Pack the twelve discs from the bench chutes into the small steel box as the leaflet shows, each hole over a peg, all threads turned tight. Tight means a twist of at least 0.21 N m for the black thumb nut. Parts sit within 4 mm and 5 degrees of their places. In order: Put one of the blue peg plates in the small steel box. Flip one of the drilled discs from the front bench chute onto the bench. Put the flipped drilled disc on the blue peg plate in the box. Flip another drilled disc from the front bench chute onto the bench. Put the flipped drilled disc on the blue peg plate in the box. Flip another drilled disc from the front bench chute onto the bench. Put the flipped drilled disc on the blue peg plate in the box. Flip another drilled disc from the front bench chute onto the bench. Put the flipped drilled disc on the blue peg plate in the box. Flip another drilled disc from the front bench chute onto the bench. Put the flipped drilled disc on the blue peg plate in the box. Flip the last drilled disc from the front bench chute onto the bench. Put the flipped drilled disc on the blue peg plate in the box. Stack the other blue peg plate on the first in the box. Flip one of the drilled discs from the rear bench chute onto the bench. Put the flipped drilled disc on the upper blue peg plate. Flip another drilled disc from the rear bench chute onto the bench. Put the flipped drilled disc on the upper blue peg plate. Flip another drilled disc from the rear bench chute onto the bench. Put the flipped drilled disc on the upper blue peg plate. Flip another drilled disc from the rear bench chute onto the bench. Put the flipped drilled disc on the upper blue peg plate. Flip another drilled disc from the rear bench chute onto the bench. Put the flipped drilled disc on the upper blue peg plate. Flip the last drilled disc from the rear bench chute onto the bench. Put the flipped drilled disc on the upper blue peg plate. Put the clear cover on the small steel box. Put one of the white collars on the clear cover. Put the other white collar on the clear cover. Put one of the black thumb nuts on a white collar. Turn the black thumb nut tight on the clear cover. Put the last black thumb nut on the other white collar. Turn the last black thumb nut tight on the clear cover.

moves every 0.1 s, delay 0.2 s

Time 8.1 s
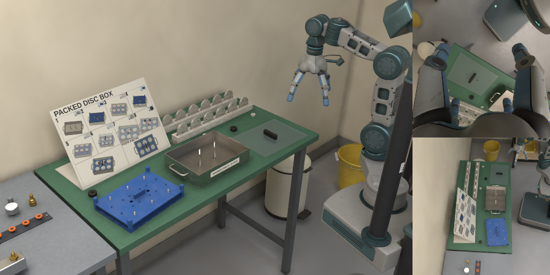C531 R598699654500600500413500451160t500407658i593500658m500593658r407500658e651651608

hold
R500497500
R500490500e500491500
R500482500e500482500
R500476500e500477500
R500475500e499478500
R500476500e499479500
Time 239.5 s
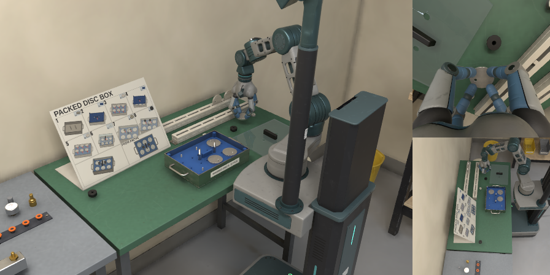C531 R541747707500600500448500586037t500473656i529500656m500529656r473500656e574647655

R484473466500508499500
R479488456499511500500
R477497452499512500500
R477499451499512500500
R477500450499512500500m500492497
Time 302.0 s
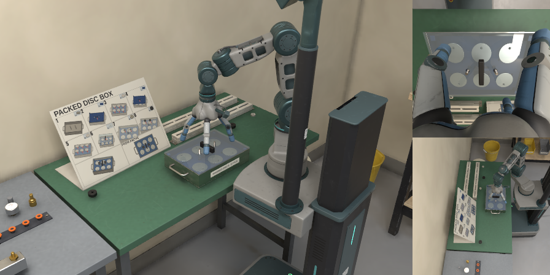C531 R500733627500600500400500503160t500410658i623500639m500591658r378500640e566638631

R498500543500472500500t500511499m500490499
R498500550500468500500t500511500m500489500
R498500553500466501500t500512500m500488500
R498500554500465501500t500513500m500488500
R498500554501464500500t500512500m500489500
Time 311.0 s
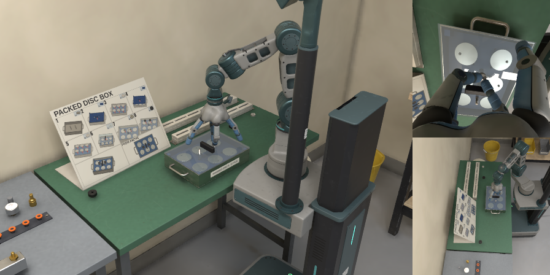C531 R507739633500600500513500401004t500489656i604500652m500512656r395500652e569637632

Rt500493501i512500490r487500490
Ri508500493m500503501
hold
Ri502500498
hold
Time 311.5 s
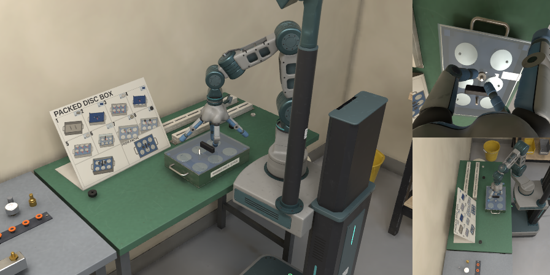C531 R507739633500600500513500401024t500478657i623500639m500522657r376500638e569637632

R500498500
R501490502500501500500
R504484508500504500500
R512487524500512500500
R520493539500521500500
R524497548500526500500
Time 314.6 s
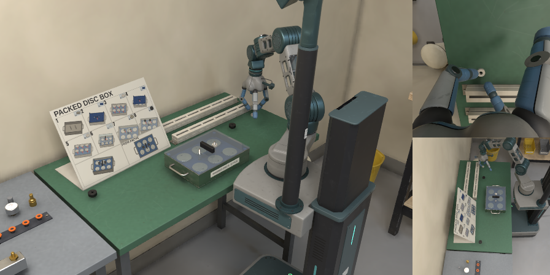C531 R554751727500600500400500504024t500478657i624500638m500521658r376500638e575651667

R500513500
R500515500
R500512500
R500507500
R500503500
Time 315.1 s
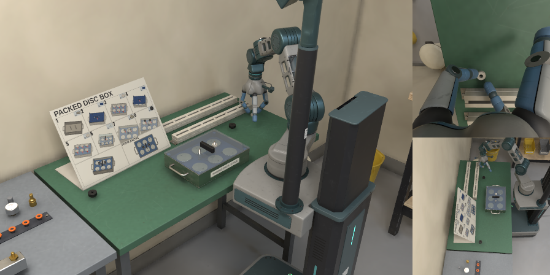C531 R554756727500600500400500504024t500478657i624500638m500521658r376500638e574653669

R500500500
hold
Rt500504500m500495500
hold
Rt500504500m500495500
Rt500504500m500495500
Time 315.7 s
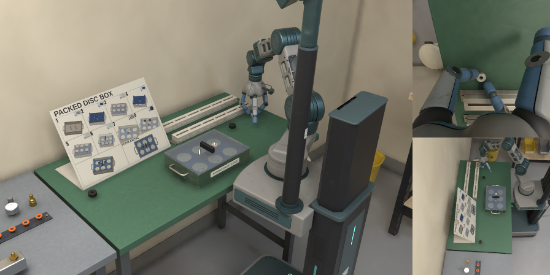C531 R554757727500600500400500504018t500481657i624500638m500518658r376500638e574653669

Rt500504500m500495500
Rt500504500m500495500
Rt500502499i499500501m500496498
Rt500504497i496500504m500492495r503500502
Ri494500506r504500504
Rt500505498i494500505m500492496r506500505
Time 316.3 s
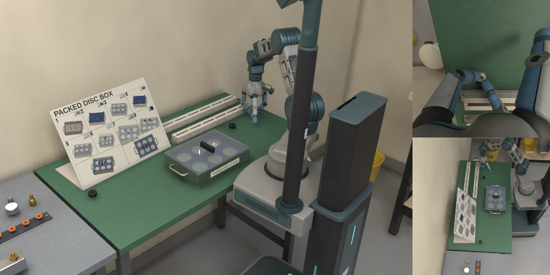C531 R554757727500600500400500504008t500486657i624500638m500513658r376500638e574653669

R500498500t500505499m500492497r507500505
R500490500t500506498i497500503m500491496r507500505
R500480500t500506497i494500504m500490495r507500505
R500467500t500507496i493500505m500489493r506500504
R498457498t500508496m500487493r506500504e506489484
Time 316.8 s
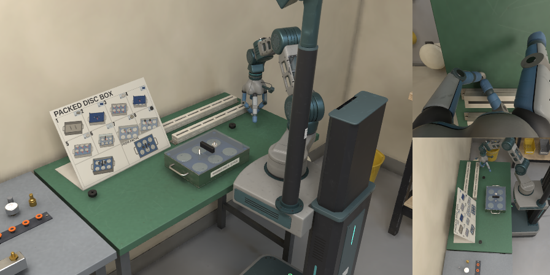C531 R554753727500600500400500504003t500488656i616500645m500510656r386500646e575652668

R493455489500501500500t500509495i493500504m500486492r506500504
R487461477i493500504m500485491r506500504
R480476465499502500500t500510495i493500504m500484491r507500504
R475490457499502499500i492500504r507500504
R473498453499502499500i493500504r507500504
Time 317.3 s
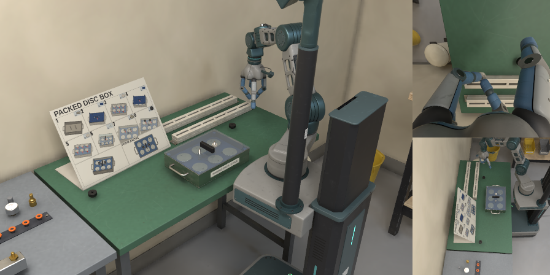C531 R550734721499600501400499505003t500488656i606500651m500510656r394500651e577646659

R473500452499502500500
R473500453499502500500
R473500453499502500500
R473500453499502500500
R473500453499502501500
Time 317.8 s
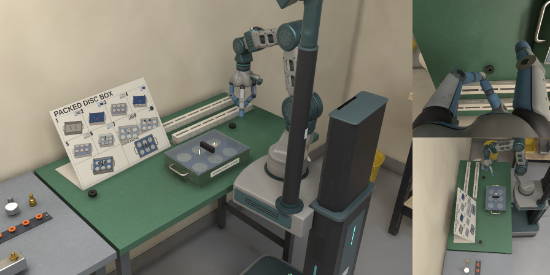C531 R537733696500600501400500509003t500488656i599500656m500510657r401500656e576639644

R473500453499502501500
R473501453499502500500
R473500453499502500500
R473500453499502500500
R473500453499502500500
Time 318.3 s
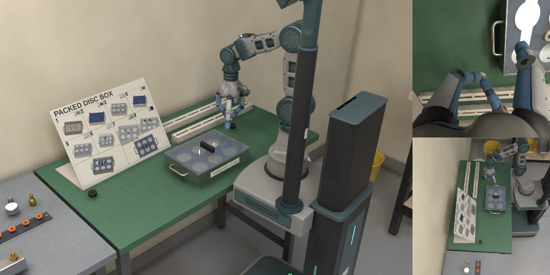C531 R521733669500600501401500514003t500488656i598500656m500510657r402500656e576637633

R473500453499502500500
R473500453499502500500
R473500453
R473500454499502500500
R473500454
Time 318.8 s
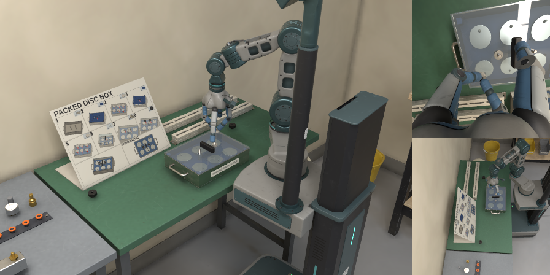C531 R507733644500600501402500518003t500488656i598500656m500510657r402500656e571637632

R475500456499502500500
R477500460
R483502470500501501500
R489504481500501501500
R495504491
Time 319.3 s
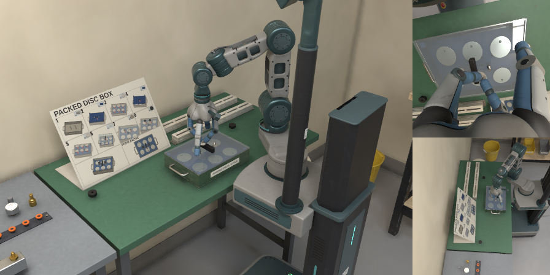C531 R494733622500600501402500521003t500488656i598500656m500510657r402500656e559637631

hold
R500500500
hold
hold
hold
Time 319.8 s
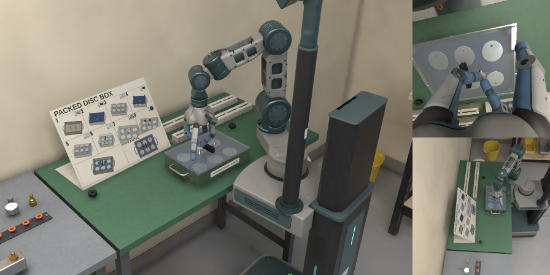C531 R493734620500600500402500522003t500488656i598500656m500510657r402500656e557637630

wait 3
R501501500
R501503500
R500505500
R500506500
R500506500
R500505500
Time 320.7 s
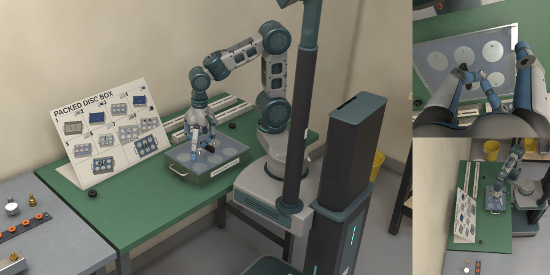C531 R493736620500600500402500522003t500488656i598500656m500510657r402500656e556637630

R500505500
R500506500
R500506500
R500505500
hold
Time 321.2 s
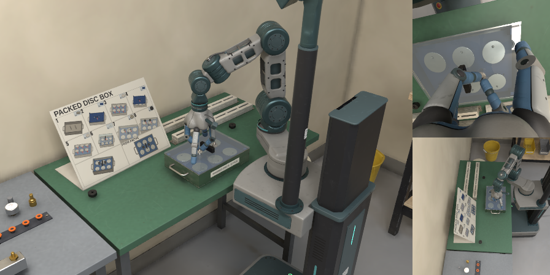C531 R493739620500600500402500522003t500488656i598500656m500510657r402500656e555637630

hold
R500500500
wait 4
R500500500
hold
hold
hold
Rt500509495m500485491
Rt500504497i508500495m500493494r492500495
Rt500495500i515500491m500504499r485500491
Rt500491501i523500484m500511501r481500488
Rt500490502i517500488m500513502r482500487
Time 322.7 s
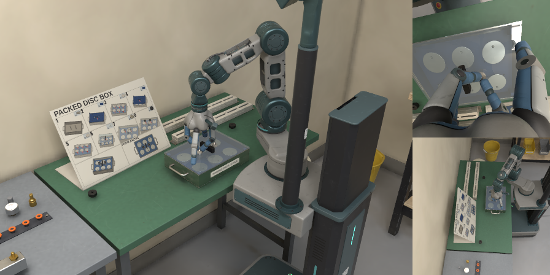C531 R493739620500600500402500522003t500488656i600500655m500510656r400500655e554637630

Rt500494501i512500491m500509502r488500490
Rr493500494
hold
Rt500501500
hold
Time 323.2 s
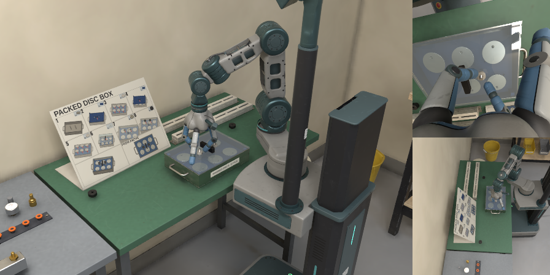C531 R493739620500600500402500522025t500478657i623500639m500522657r378500639e554637630

R500498500
R500492500
R500487500
R501485500
R500486500
R500492500
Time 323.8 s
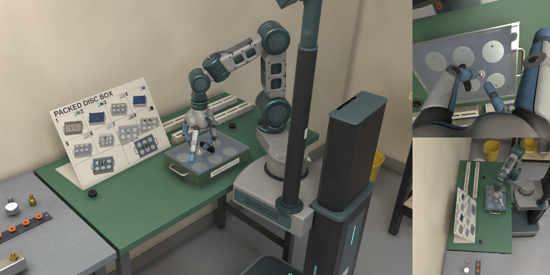C531 R493736620500600500402500522024t500479657i624500638m500522657r376500638e556637630

hold
R500500500
hold
Rt500498500
Rt500485505i494500505m500514505r506500505
Rt500461507i484500512m500539507r516500512
Rt500445502i475500516m500559502r525500516
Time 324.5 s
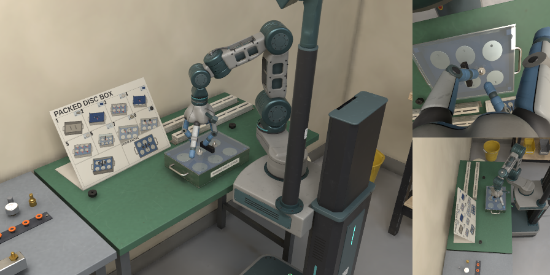C531 R493733620500600500402500522024t500479657i624500638m500522657r376500638e558637630

Rt500447495i476500514m500557495r525500514
Rt500465493i483500509m500538493r517500509
hold
hold
hold
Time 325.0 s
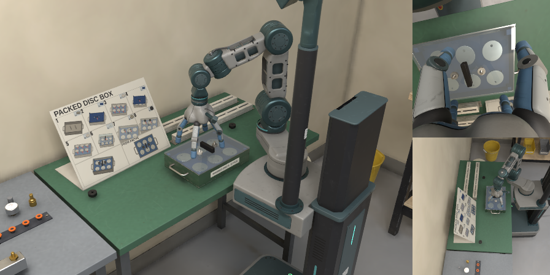C531 R493733620500600500402500522160t500409658i596500657m500589659r405500656e558637630

R504500510500495500500t500508500i491500500m500493499r509500500
R509500521500490500500t500512500i488500500m500489500r512500500
R516500535500484500500t500512500i489500500m500489500r511500500
R521500544500478500500t500511500i490500500m500489500r511500500
R523500550500475500500t500511500i489500500m500490500r511500500
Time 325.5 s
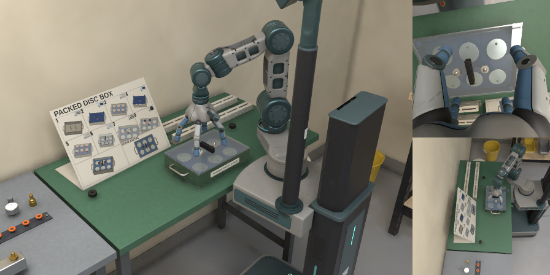C531 R495733624500600500401500514153t500414658i586500658m500587658r414500658e560637631

R524500552500475500500t500511500i490500500m500490500r511500500
R524500552500475500500t500511499i490500499m500490499r510500499
R524500552501474500500t500511500i490500500m500490500r511500500
R524500552501474500500t500512500i489500500m500489500r511500500
R524500552501475500500t500512500i488500500m500488500r512500500
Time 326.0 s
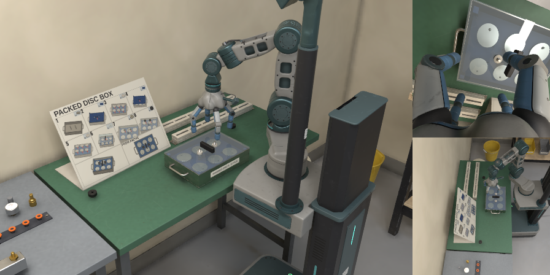C531 R507733650499600499404499471120t500432658i571500658m500571658r430500658e570637632

R523500553501475500500t500512500i489500500m500489500r511500500
R523501553501474500500t500512500i489500500m500489500r512500500
R523501553501474500500t500512500i488500500m500488500r512500500
R523503551501475500500t500512500i488500500m500488500r512500500
R519511543502480500500t500512500i487500500m500487500r513500500
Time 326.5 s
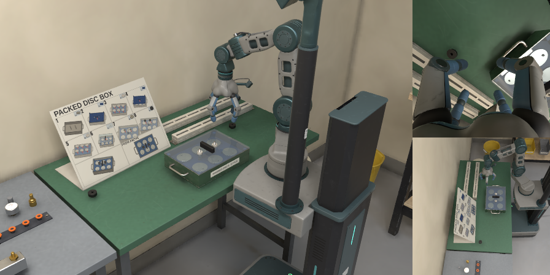C531 R519733677499600498428499430085t500451658i555500658m500555658r446500658e571638638

R514521532502485500500t500512500i487500500m500487500r513500500
R508528519501491499500t500505500i487500500m500487500r513500500
R503532509501495500500t500505500i489500500m500489500r506500500
R500529502i494500500m500494500r506500500
R499523500501500500500t500502499i497500499m500497499r503500499
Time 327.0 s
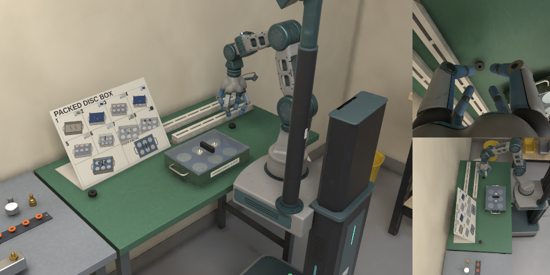C531 R529742697500600499455499411047t500468658i534500658m500534658r467500658e567642650

R499513499t500506498i492500497m500491497r510500497
Rt500501500i498500500m500498500r502500500
Rt500499501
Rr497500501
hold
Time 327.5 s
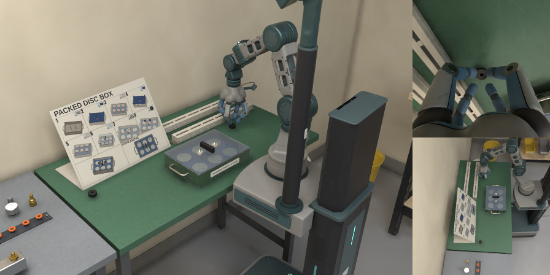C531 R529751698500600499456500410033t500474656i526500656m500526656r474500656e565643652

Rm500501500
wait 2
R500508500
R500515500
R500517500
R500513500e499506505
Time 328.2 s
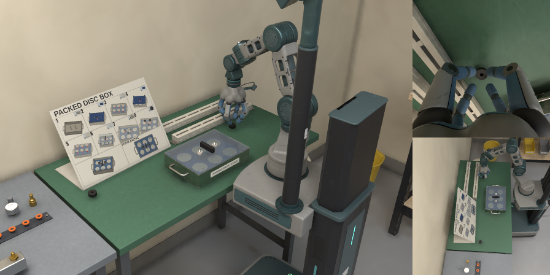C531 R529753697500600500456500410038t500471658i528500658m500528658r471500657e564644653

R500507499
R501503499
hold
R500500500
Rt500505500i494500500m500495500r505500500
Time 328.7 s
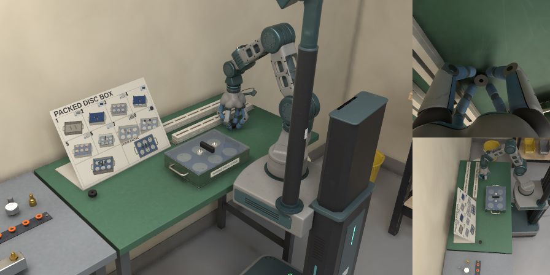C531 R529757697500600500456500410038t500471658i528500658m500528658r471500657e564646655

hold
Rt500506500i494500500m500495500r505500500
Rt500505500i494500500m500495500r505500500
Rt500501500i498500500m500499500r501500500
Rt500505498i492500497m500493497r507500497
Rt500509495i486500492m500486493r513500493
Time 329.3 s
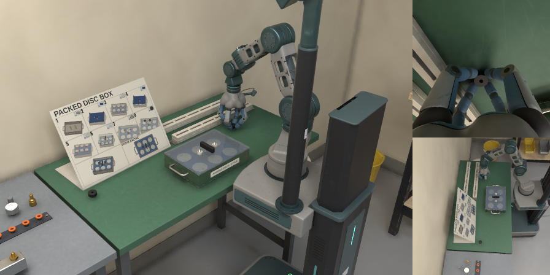C531 R529757697500600500456500410028t500477658i523500659m500524658r476500658e564646655

Rt500512494i482500490m500482491r517500491
Rm500483492
Rt500510495
R500498500i483500492r516500493
R500491500
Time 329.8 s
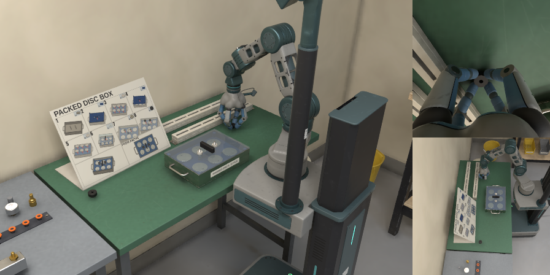C531 R529757697500600500456500410025t500478657i522500657m500522657r477500657e564646655

R500481499
R498470495500499500500
R496463488500498500500
R491465475500495500500
R488473463500493500500
